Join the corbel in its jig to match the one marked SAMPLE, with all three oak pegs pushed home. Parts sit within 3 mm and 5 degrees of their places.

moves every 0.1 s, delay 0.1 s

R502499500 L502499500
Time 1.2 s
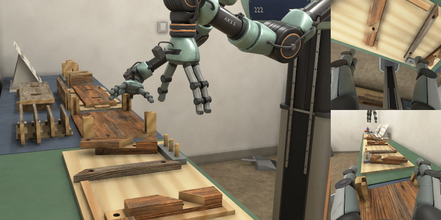C514 R472573605504516401401486494126t500425646i512574647m488574647e534518674 L513546470500600500438500578126t500575645i512426647m488426647e578514508

B500500498
B500501492
R501498500 B499502484
B498504475
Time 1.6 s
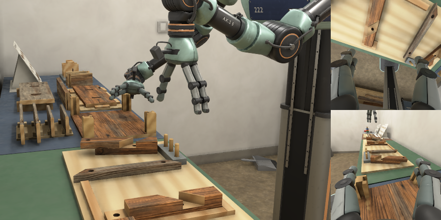C514 R472574607503516401401486495126t500425646i512574647m488574647e535518675 L511546471500600500439500579126t500575645i512426647m488426647e577514508

B498505467
B498506459
B498507452
B497508445
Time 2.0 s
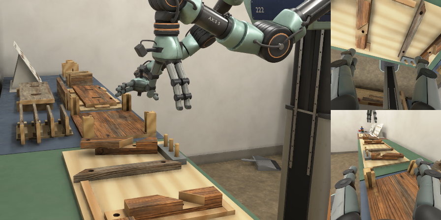C514 R478573622491516402401486507126t500425646i512574647m488574647e549518683 L501546483500600500449500586126t500575645i512426647m488426647e570514512

B497509437
B497510432
B497511428
B496512422
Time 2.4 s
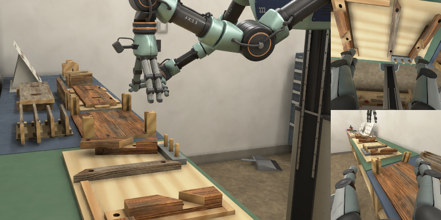C514 R490573645473516405404486525126t500425646i512574647m488574647e571518691 L487546504500600500466500594126t500575645i512426647m488426647e561514520

B496512417
B496512417
B496513415
B496514411
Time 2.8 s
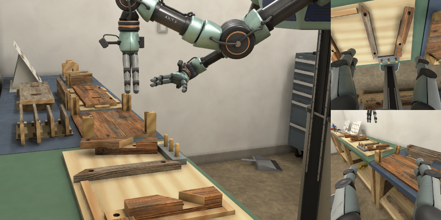C514 R509573668453516413412486545126t500425646i512574647m488574647e594518695 L476546530500600500486500599126t500575645i512426647m488426647e553514528

B496513413
B496513413
B496513415
B497512416
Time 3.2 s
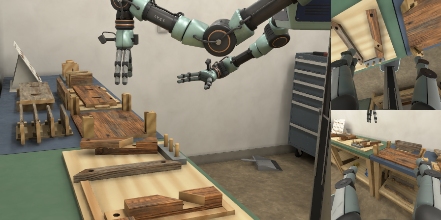C514 R541573690431516429427486567126t500425646i512574647m488574647e634518692 L471546567500600500514500599126t500575645i512426647m488426647e544514546

B497512417
B497511424
B496511428
B497510433
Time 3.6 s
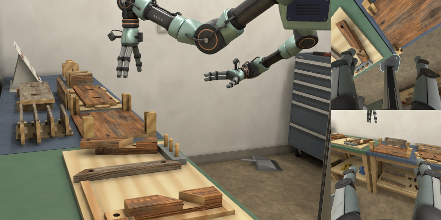C514 R567573700418516444442486581126t500425646i512574647m488574647e655518685 L474546594500600500534500594126t500575645i512426647m488426647e541514557

B497509437
B497508444
B497507452
B498506460
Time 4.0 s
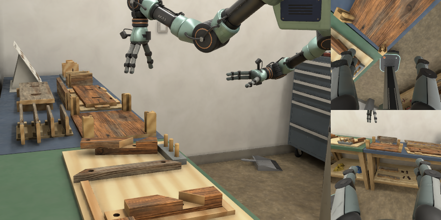C514 R590573705410516459457486589126t500425646i512574647m488574647e676518674 L480546616500600500549500587126t500575645i512426647m488426647e540514569

B499505467
B499504476
B499502483
hold
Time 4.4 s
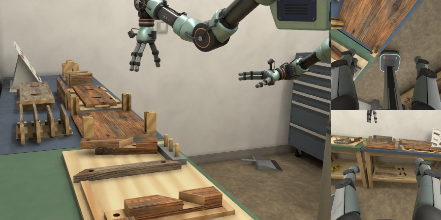C514 R603573705407516468466486593126t500425646i512574647m488574647e687518665 L485546627500600500557500582126t500575645i512426647m488426647e541514576

hold
hold
hold
hold
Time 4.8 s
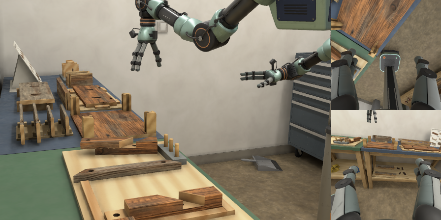C514 R604573706407516468466486593126t500425646i512574647m488574647e687518665 L486546628500600500558500582126t500575645i512426647m488426647e541514576

hold
hold
hold
L496504495500505502500t500497500i500503500m500503500
L492508491501510504500t500489500i500511500m500511500
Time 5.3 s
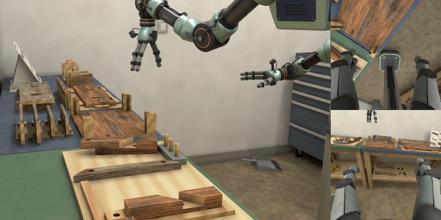C514 R603573705407516468466486593126t500425646i512574647m488574647e687518665 L486546627500600500558500582126t500575645i512426647m488426647e541514576

L490512485500515506500t500488500i500512500m500512500
L489512480499518507500t500490500i500511500m500511500
L489513475498522508500t500492500i500511500m500511500
L489514472497525508500t500494500i500511500m500511500
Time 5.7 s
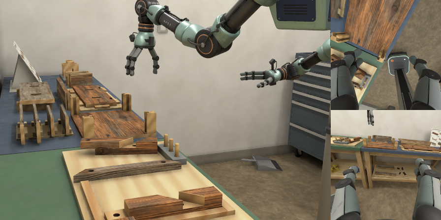C514 R603573705407516468466486593126t500425646i512574647m488574647e687518665 L481551621491600500575506566105t500562646i512440647m488440647e542519573

L490515468495528508500t500494500i500511500m500511500
L490516465494530508500t500494500i500511500m500511500
L491516462493532508500t500493500i500504500m500504500
L492516459491533508500t500492500i500504500m500504500
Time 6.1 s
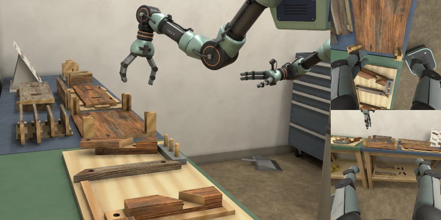C514 R603573705407516468466486593126t500425646i512574647m488574647e687518665 L476558609480598500593519530084t500554646i512453647m488453647e546527565

L493515458490533507500i500500499m500500499
L494515455488533507500i500507500m500507500
L495514455487533506500t500500499i500501500m500501500
L496515453486533506500t500500499i500501500m500501500
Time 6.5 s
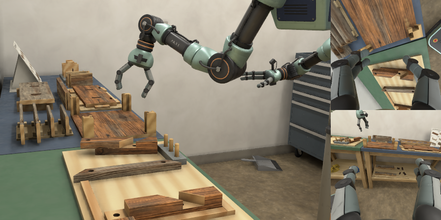C514 R603573705407516468466486593126t500425646i512574647m488574647e687518665 L473564591469595497594530482074t500548646i512457647m488457647e551536552

L497514454486532506500t500489499i500508499m500508499
L498514453486532506500t500497500i500499500m500499500
L498513454485532506500
L498514454484532505500
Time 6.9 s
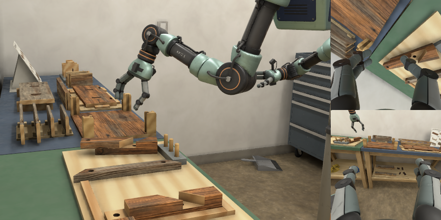C514 R603573705407516468466486593126t500425646i512574647m488574647e687518665 L471570573459591495572529437066t500542645i512459646m488459646e556542534

L498514457483531505500
L498513460484530505500
L497513465485527504500
L496513469486524503500
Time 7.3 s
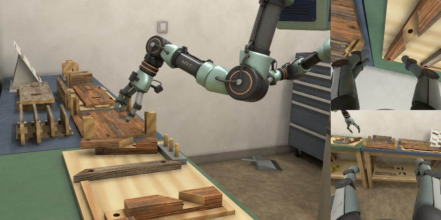C514 R603573705407516468466486593126t500425646i512574647m488574647e687519665 L470576556450587495535515408071t500545645i512456647m488456647e559543513

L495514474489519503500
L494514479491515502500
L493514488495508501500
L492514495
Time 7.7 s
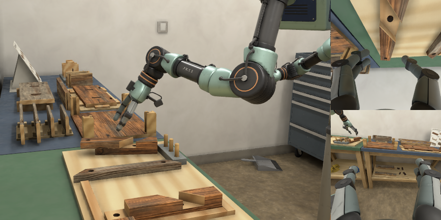C514 R603573705407516468466486593126t500425646i512574647m488574647e687519665 L467582546446584495510501401071t500545645i512456647m488456647e560541499

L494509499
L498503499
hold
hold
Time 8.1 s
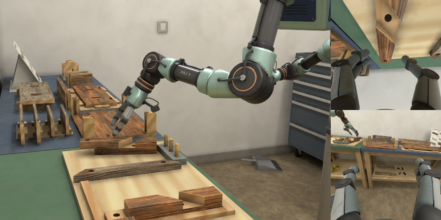C514 R603573705407516468466486593126t500425646i512574647m488574647e687519665 L465585546446584495509500400071t500545645i512456647m488456647e559540500

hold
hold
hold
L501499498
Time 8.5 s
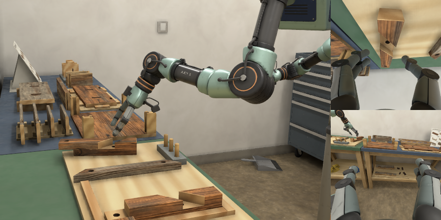C514 R603573705407516468466486593126t500425646i512574647m488574647e687519665 L465585546446584495510500400071t500545645i512456647m488456647e559540499

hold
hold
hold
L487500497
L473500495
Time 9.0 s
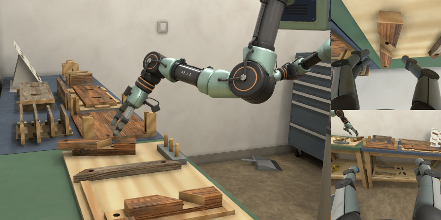C514 R603573705407516468466486593126t500425646i512574647m488574647e687519665 L466585546446584495510500400071t500545645i512456647m488456647e559540499

L466499494
L468500494
L474500494500501500500
L482499496
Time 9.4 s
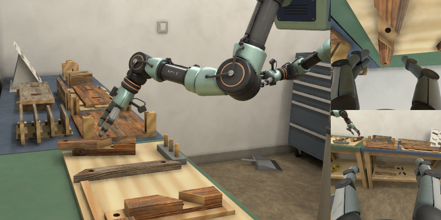C514 R603573705407516468466486593126t500425646i512574647m488574647e687519665 L453585544446584495510500400071t500545645i512456647m488456647e550538501

L491498497
hold
hold
hold
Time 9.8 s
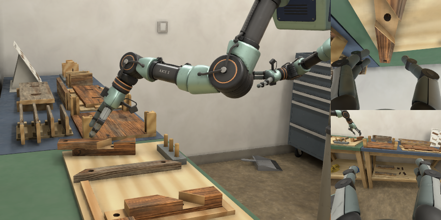C514 R603573705407516468466486593126t500425646i512574647m488574647e687518665 L448585543446584495509500400071t500545645i512456647m488456647e547537502

L501508500500500501500t500496500i500504500m500504500
L501517500t500495500i500505500m500505500
L501523500t500495500i500505500m500505500
L500521499t500495500i500505500m500505500
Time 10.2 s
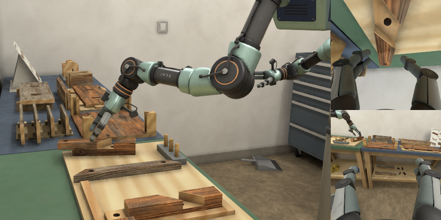C514 R603573705407516468466486593126t500425646i512574647m488574647e687518665 L448590543445584495509500400064t500541645i512460647m488460647e548538503

L501517499t500495500i500505500m500505500
L501510499t500495500i500505500m500505500
L501505499t500495500i500505500m500505500
Lt500495500i500505500m500505500
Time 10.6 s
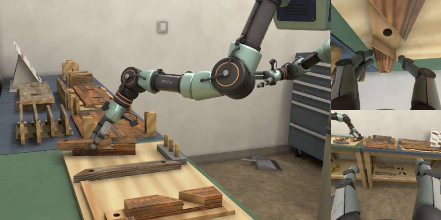C514 R603573705407516468466486593126t500425646i512574647m488574647e687518665 L449596543445584495509500400053t500536645i512465647m488465647e549539506

Lt500495500i500505500m500505500
Lt500495500i500505500m500505500
Lt500495500i500505500m500505500
Lt500495500i500505500m500505500
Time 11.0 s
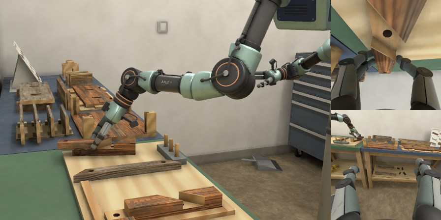C514 R603573705407516468466486593126t500425646i512574647m488574647e687518665 L449597543445584495509500400042t500530645i512470647m488470647e549539506

Lt500495499i500504499m500504499
Lt500484495i500512497m500512497
L500499499t500474490i500520494m500520494
Lt500471488i500523493m500522493
L500498499t500471488i500523492m500523492
L500497499
L501494499i500524492
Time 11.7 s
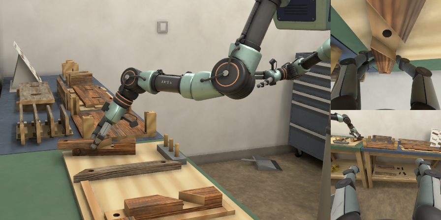C514 R603573705407516468466486593126t500425646i512574647m488574647e687519665 L448596543445584495509500400038t500527645i512472647m488472646e549539506

L501491500
L501486499
L501481497501499500500
L503479488501494500500
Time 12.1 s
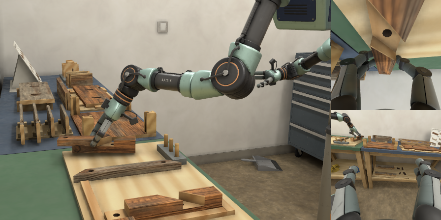C514 R603573705407516468466486593126t500425646i512574647m488574647e687518665 L448593543445584495509500400038t500527645i512472646m488473646e548538505

L505482476500488500500
L506486464500481500500
L506488457501476500500
L507492451501472499500
